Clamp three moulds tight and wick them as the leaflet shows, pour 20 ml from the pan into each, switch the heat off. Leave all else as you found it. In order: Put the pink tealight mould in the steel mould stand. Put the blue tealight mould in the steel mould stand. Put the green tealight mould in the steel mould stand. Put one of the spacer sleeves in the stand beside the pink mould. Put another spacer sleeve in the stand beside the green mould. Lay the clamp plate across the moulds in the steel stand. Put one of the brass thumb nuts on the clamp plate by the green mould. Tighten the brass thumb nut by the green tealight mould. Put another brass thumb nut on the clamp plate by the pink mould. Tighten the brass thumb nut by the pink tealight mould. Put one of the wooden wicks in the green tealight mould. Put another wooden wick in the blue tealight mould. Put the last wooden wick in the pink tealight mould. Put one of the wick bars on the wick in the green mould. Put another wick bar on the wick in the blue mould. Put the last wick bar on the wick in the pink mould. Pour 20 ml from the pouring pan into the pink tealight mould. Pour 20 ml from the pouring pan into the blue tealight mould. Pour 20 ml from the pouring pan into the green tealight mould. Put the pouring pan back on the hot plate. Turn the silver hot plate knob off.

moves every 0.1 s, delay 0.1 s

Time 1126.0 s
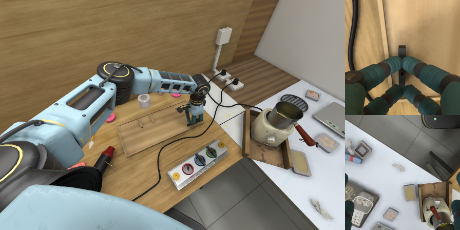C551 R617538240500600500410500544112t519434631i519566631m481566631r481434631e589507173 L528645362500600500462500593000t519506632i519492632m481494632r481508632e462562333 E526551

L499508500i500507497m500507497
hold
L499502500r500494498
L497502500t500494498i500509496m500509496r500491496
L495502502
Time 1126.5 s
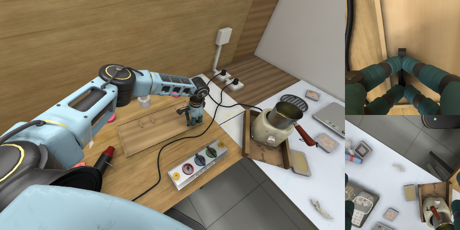C551 R617538240500600500410500544112t519434631i519566631m481566631r481434631e589507173 L528648363500600500462500593000t519506631i519493631m481495631r481508631e463564333 E526551

L492501504
L490501505m500510496
L490501505
L492501504
hold
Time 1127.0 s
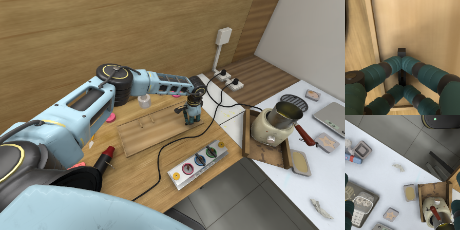C551 R617538240500600500410500544112t519434631i519566631m481566631r481434631e589507173 L525647365500600500462500593000t519505631i519493631m481496631r481507631e461564333 E526551

hold
L498498501
L498495500t500495497
L498495500
Lm500509495
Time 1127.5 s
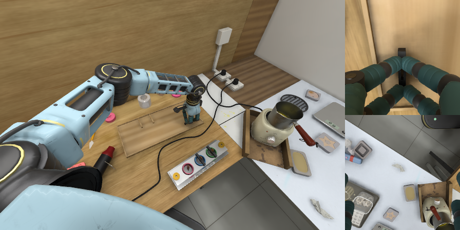C551 R617538240500600500410500544112t519434631i519566631m481566631r481434631e589507173 L524647365500600500462500593000t519505631i519493631m481496632r481507631e460563333 E526551

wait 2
Li500509496m500509496r500491496
hold
Lt500496499i500508497m500507497r500492497
Lt500503499i500500498m500499498r500500498
Lt500510500i500492500m500490500r500507500
Lt500511500i500489500m500488500r500510500
